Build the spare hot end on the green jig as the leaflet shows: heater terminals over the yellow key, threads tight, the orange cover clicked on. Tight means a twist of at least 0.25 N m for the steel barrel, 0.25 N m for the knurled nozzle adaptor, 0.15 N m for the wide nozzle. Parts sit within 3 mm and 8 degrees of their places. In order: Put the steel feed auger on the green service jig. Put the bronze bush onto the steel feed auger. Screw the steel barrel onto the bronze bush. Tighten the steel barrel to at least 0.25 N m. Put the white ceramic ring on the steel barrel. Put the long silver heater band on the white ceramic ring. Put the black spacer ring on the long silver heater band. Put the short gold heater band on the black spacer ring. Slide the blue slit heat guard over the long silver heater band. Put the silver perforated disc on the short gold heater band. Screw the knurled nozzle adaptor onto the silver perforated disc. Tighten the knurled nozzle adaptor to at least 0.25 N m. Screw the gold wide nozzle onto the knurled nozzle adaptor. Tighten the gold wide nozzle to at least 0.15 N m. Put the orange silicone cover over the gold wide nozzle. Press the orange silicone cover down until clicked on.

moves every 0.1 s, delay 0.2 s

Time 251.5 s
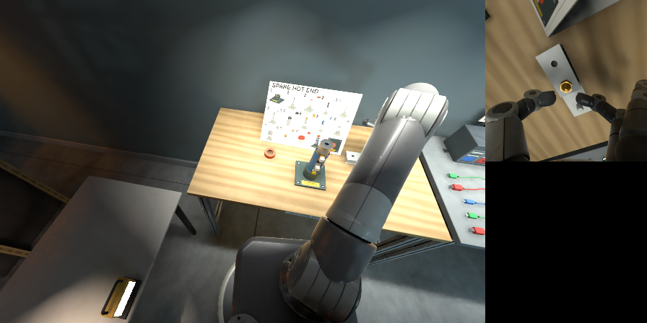C555 R652684393500600500566500576033t500471658i530622659m500527660r470624657e590573329 E504555

R500505500
R500512500
R500515500
R500514500
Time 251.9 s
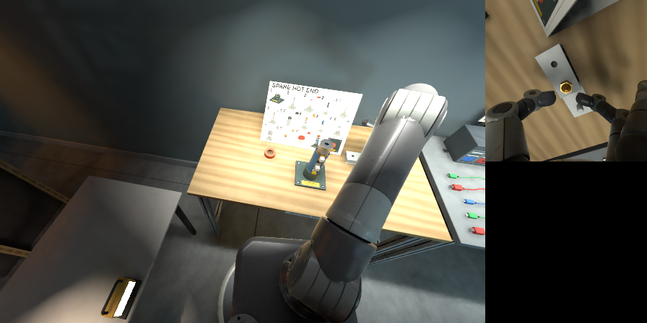C555 R653685393500600500566500576033t500471658i530624657m500527660r470625657e591573329 E504555

R500512500
R500509500
R500505500
hold
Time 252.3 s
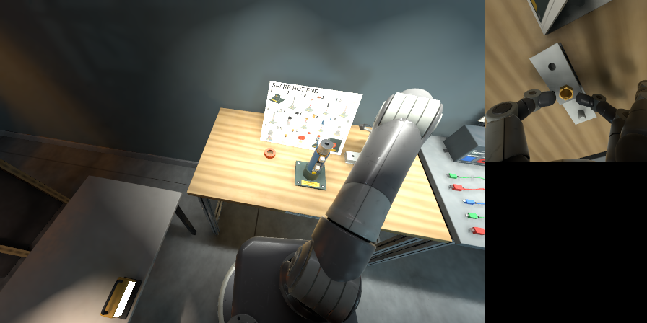C555 R653692393500600500566500575033t500471658i530624657m500527660r470625657e592576330 E504555

hold
Rt500502500m500498500
Rt500505500m500495500
Rt500505500
Rt500504500m500495500
Rt500503500m500495500
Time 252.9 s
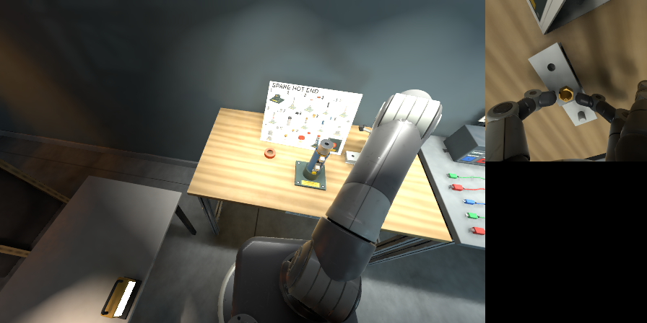C555 R653693393500600500566500575030t500472658i530624657m500525660r470625657e592577331 E504555

Rt500503500m500495500
Rt500503500m500495500
Rt500504500m500495500
Rt500499499m500499499
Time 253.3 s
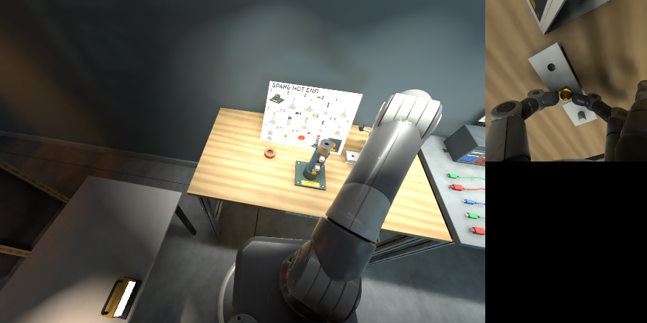C555 R653693393500600500566500576019t500477658i530624657m500519660r470625657e592577331 E504555

Rt500502498i500498502m500495497r500497503
Rt500505497i500493506m500490495r500493506
Rt500507497m500488494r500493506
Ri500492506r500492506
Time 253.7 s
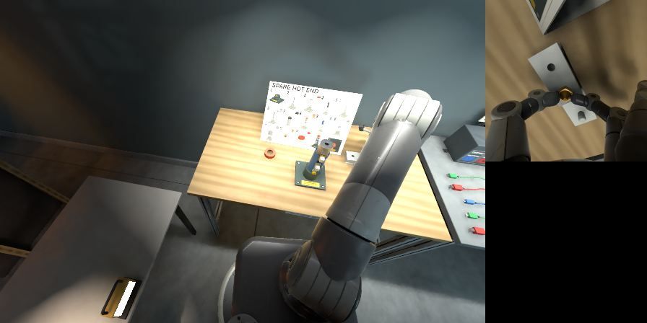C555 R653693393500600500566500576018t500477658i530624658m500518660r470623658e592577331 E504555

Ri500492506m500487494r500492506
Ri500492506r500492506
Rt500508496i500492505r500492505
Ri500492505r500492505
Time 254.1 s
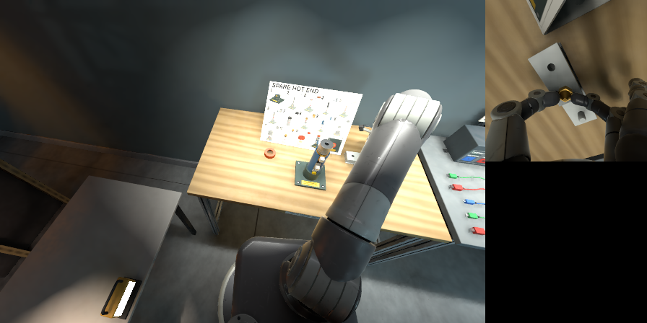C555 R653693393500600500566500576017t500477658i530613666m500518660r470613666e592577331 E504555

Ri500492505r500492505
R500495499i500492505r500492505
R500486499i500494503r500493504
R499475498500492499500
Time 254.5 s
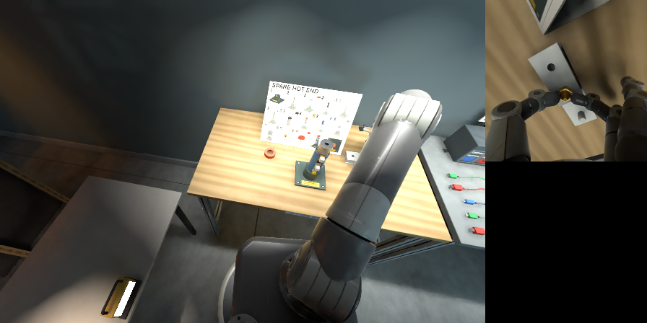C555 R653692393500600500566500576017t500478658i530604672m500518661r470604672e592577331 E504555

R497466497500482499500
R493459493500474500500i500497501m500487493r500498500
R489453489499468500500
R484450486499465500500i500497501r500498501
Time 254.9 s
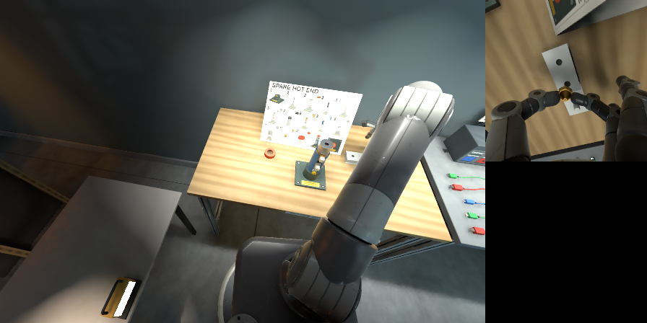C555 R652683392501600500555499584017t500478658i530599675m500518661r470598675e590570328 E504555

R480451485499465500500
R478453484499465501500
R476454484499465501500
R474456484499465500500
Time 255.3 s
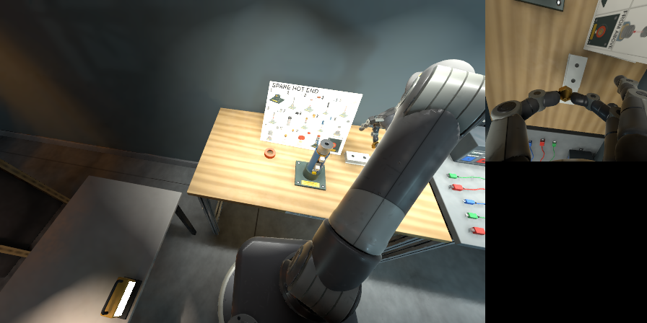C555 R644659385501600501499499600017t500478658i530595676m500518661r470596676e585554317 E504555

R471457484499465500500
R469458485499465501500
R468459485498465501500
R465461486498465500500
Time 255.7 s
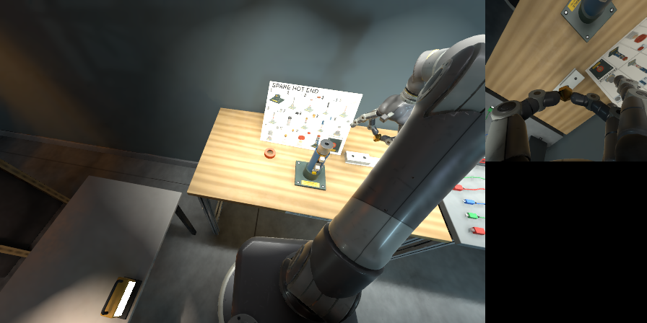C555 R632640378501600501446500584017t500478658i530595676m500518661r470596676e578540303 E504555

R462463488499465500500
R459465489499465501500
R458468490499465501500
R454475493499465501500
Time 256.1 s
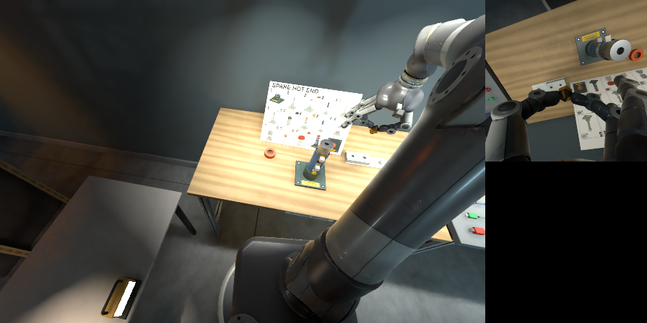C555 R616623372501600501410501544017t500478658i530595676m500518661r470596676e568531290 E504555

R450483496499465501500
R451500499499464500500
R455519502499464500500
R467533503499466501500
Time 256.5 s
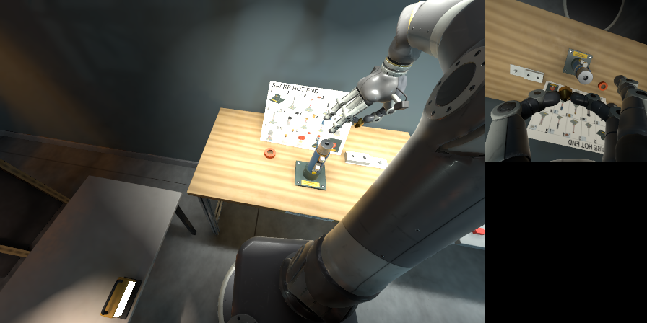C555 R595613369501600501401501490017t500478658i530595676m500518661r470596676e558526280 E504555

R480542503499468501500
R490538502500473501500
R495528501500479501500
R498516499501488500500
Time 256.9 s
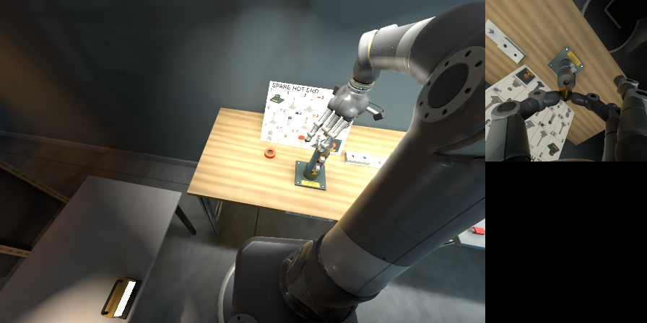C555 R582629370501600499419500442017t500478658i530595676m500518661r470596676e556526281 E504555

R500508500501496500500
hold
hold
hold
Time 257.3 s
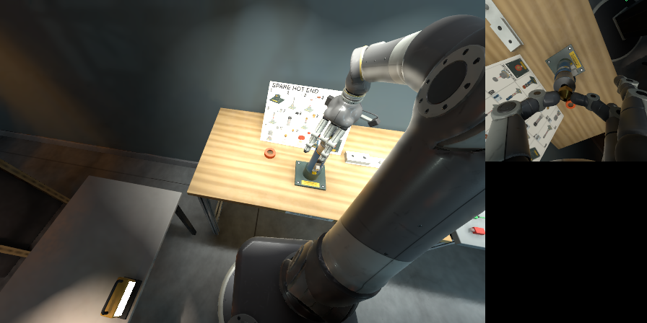C555 R582636370500600500429500429017t500478658i530595676m500518661r470596676e557526283 E504555

R501502499
R502505500501500501500
R501506500
R500505500
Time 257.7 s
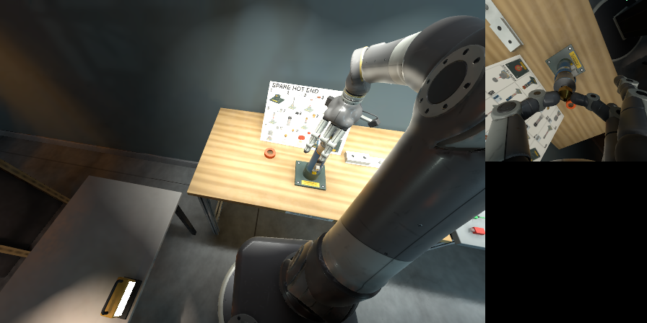C555 R582636370500600500429500430017t500478658i530595676m500518661r470596676e558526283 E504555

R500504500
R500504500
hold
hold
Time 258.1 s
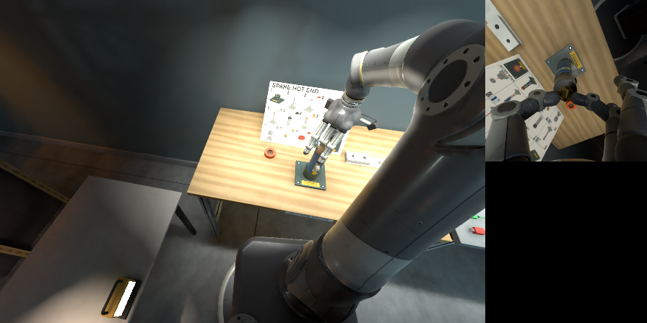C555 R582639370499600501429500430017t500478658i530595676m500518661r470596676e558527284 E504555

R500500500500521500500
R500500500500542500500
R500500500500547500500
R500500500500547500500
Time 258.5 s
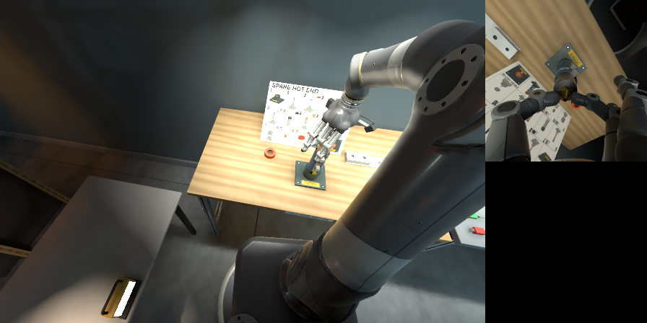C555 R582639371500600501415500447017t500478658i530595676m500518661r470596676e558527284 E504555

R500500500500548500500
R500500500500548500500
R501500500500547500500
R501500500500547501500
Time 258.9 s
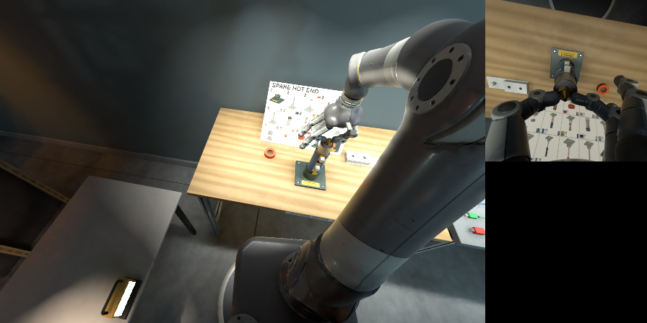C555 R582639371501600501402500519017t500478658i530595676m500518661r470596676e557527285 E504555

R501500500500547501500
R501500500500547500500
R501500500500548500500
R501500500500548500500
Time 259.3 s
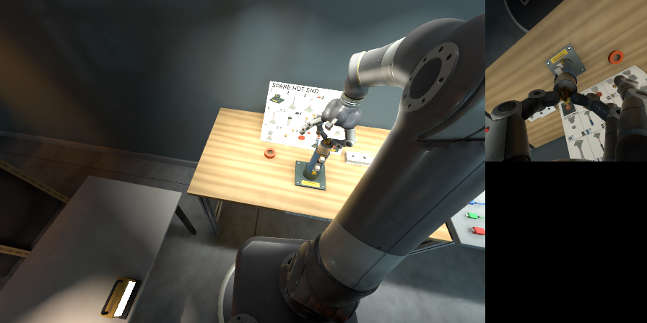C555 R582639371500600500433500574017t500478658i530595676m500518661r470596676e555527286 E504555

R502500500500547500500
R502500499500547500500
R502500499501547500500
R502500499501547500500
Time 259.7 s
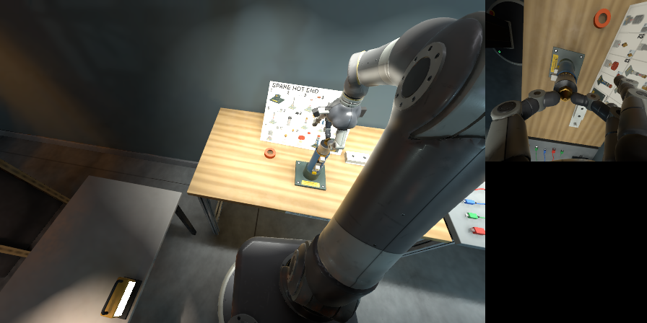C555 R582639371500600500510500599017t500478658i530595676m500518661r470596676e554527287 E504555

R502500499500547500500
R501500499500548500500
R501500498500548500500
R501500498500547500500
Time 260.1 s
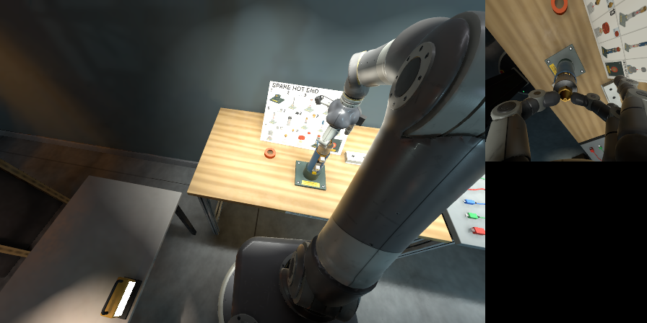C555 R583639371500600500575500566017t500478658i530595676m500518661r470596676e553527287 E504555

R501500498500547500500
R501500498501547500500
R501500498501547500500
R500500498500547500500
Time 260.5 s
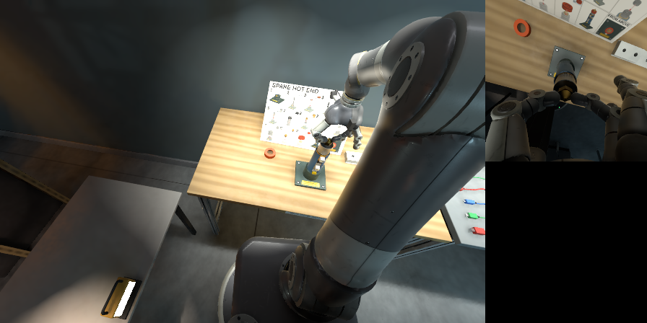C555 R583639371500600500600500507017t500478658i530595676m500518661r470596676e551527288 E504555

R500500498500548500500
R500500498500548500500
R500500498500547500500
R500500499500547500500
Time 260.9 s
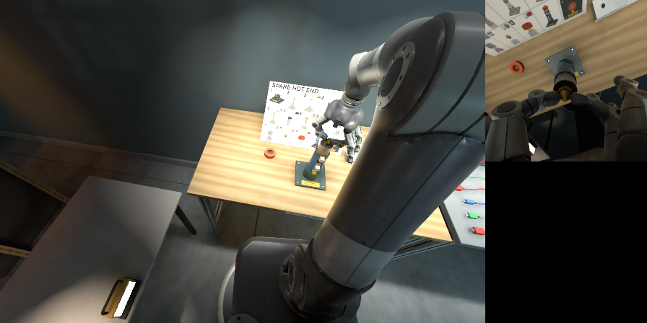C555 R583639370500600500572500431017t500477658i530595676m500517661r470596676e549527288 E504555

R499500499500547500500
R499500499500547500500
R499500499500547500500
R500500500500546500500
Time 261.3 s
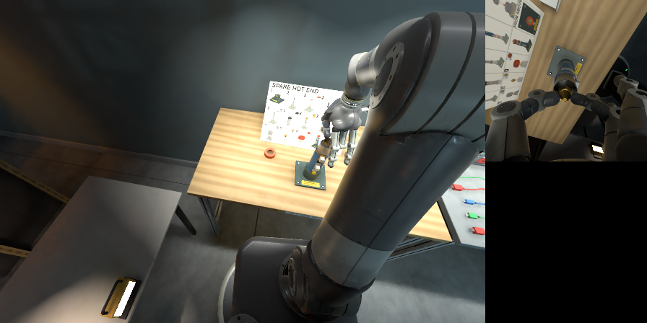C555 R582639370500600500515500401017t500477658i530595676m500517661r470596676e548527288 E504555

R500500500500533500500
R500500500500517500500
R500500499500509500500
R500500500500507500500
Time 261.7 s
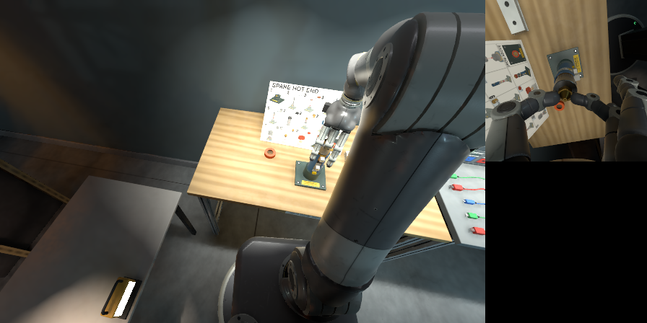C555 R582639370501600500450500413017t500477658i530595676m500517661r470596676e546527289 E504555

R500501499500507500500
R500501499500507500500e490502505
R500501499500507500500e482503509
R500501499500507500500e481503509
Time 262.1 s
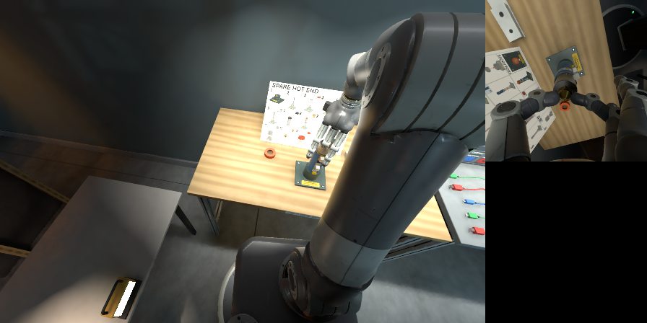C555 R582640370500600500440501420017t500477658i530595676m500517661r470596676e546527289 E504555

R500501500500507500500e482504509
R500501500500507500500e483505509
R500500499500507500500e483505509
R500501499499507500500e483506509
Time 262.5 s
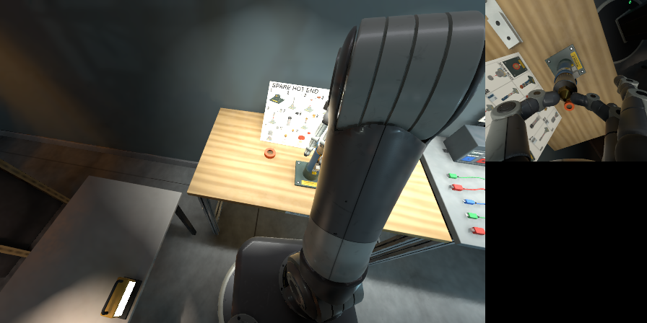C555 R582640370500600500431501427017t500477658i530595676m500518661r470596676e538528292 E504555

R500500500500507500500e484506509
R500500499500507500500e483506509
R500500500500507500500e484506509
hold
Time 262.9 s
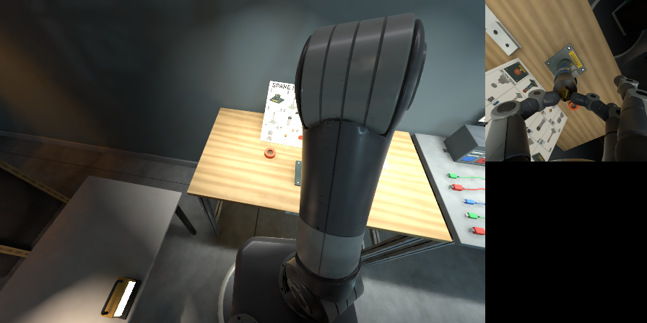C555 R582639370500600500424500435017t500477658i530595676m500517661r470596676e530531296 E504555

hold
R501500500500499500500t500506497m500490495
R500500500500498500500t500502499m500497498e495503503
R500500500500497500500t500499500m500501500e493504504
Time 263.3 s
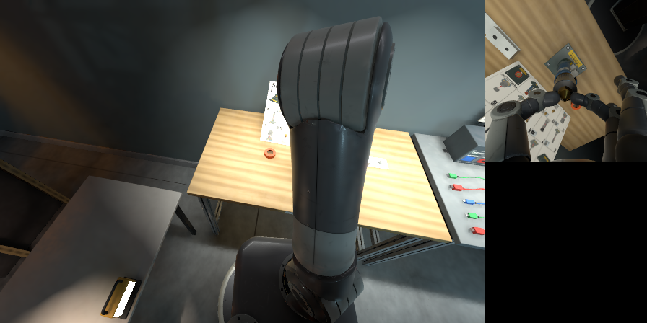C555 R582640370500600500421500439017t500477658i530595676m500517661r470596676e526532298 E504555

R500500500499493500500t500497500m500502500e496502503
R501500500499474500500t500496500m500504500
R501500500500455500500t500495500i500502499m500506500r500502499
R501500500500448500500i500515492m500507500r500515492
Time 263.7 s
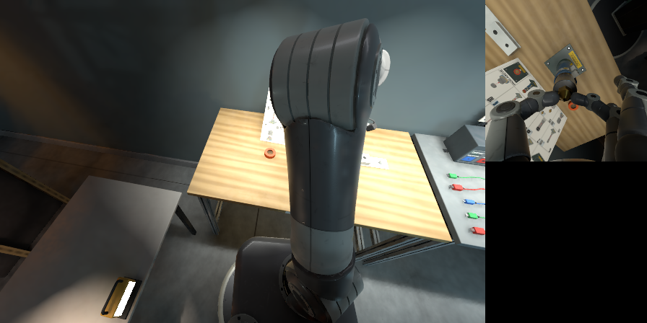C555 R582640370500600499429500430020t500476658i530595676m500519661r470596676e525533299 E504555

R500500500500447500500i500517491r500520488
R499500500500447500500t500499500i500516490r500520486
R500500500500449500500i500515489m500500499
R501499500500450500500i500512490r500510492
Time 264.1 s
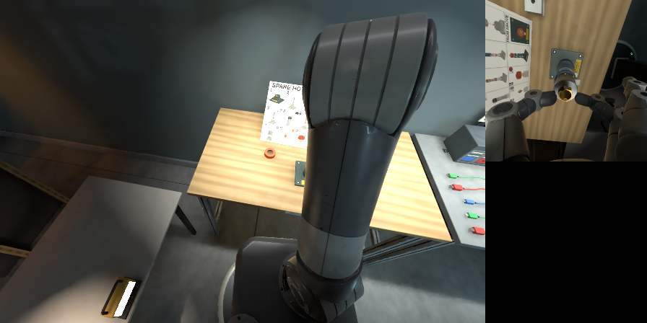C555 R582640370500600499501499400031t500472658i530609669m500526661r470611668e532530296 E504555

R500499500500449501500t500501500i500509493
R500500500500449501500r500504497
R500500500500450500500
R500500500500451500500
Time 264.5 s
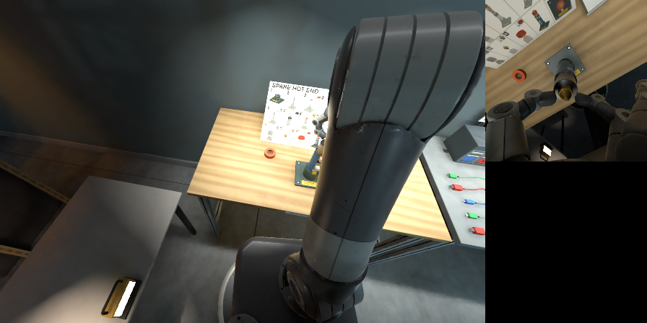C555 R582640370500600500566499424031t500472658i530622658m500525660r470623658e538529293 E504555

R500500500500451500500
R500500500500452500500
R500500500500452501500
R500500500500451501500
